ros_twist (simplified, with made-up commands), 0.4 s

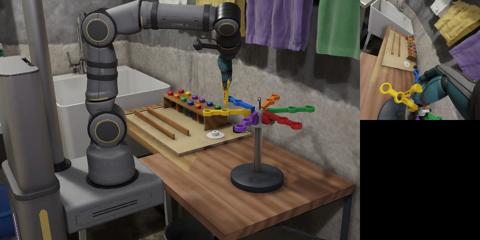R 380 -102 312, 0 0 -100, 64 77 0, 17, tips 12 26 104, 17 56 105, 3 55 105. Base. Camera -303 -1059 632, 46 82 -34, 87 -50 -3

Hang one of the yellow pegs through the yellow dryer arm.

twist: {linear: {x: -0.002, y: -0.001, z: -0.094}, angular: {x: 0.00, y: 0.00, z: 0.00}}
gripper: {position: 0.003}
thumb: {thumb_x: 0.000, thumb_y: 0.000, thumb_z: 0.000}
index: {index_x: 0.000, index_y: 0.000, index_z: 0.000}
middle: {middle_x: 0.000, middle_y: 0.000, middle_z: 0.000}
cmd_vel: {linear: {x: 0.000, y: 0.000}, angular: {z: 0.000}}
